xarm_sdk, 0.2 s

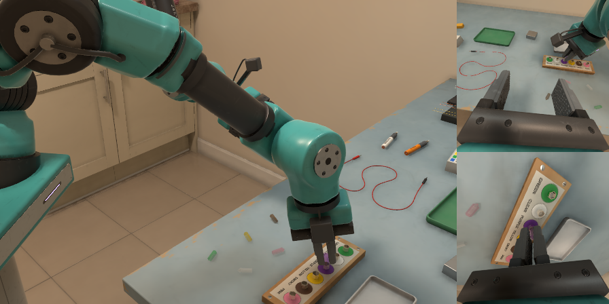R 758 -103 52, 22 2 -98, 97 6 22, 7. L 655 113 160, 82 -45 -35, -52 -85 -13, 70. Camera 682 -708 559, -12 87 -48, 99 14 0
right.set_servo_cartesian([758.0, -102.6, 52.3, 167.5, -0.3, 93.5])
right.set_gripper_position(62)
left.set_servo_cartesian([655.3, 112.8, 160.0, -160.3, -68.0, -49.8])
left.set_gripper_position(634)

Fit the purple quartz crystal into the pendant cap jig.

right.set_servo_cartesian([757.6, -102.7, 50.2, 167.5, -0.3, 93.7])
right.set_gripper_position(0)
left.set_servo_cartesian([655.3, 112.9, 160.0, -160.3, -67.9, -49.9])
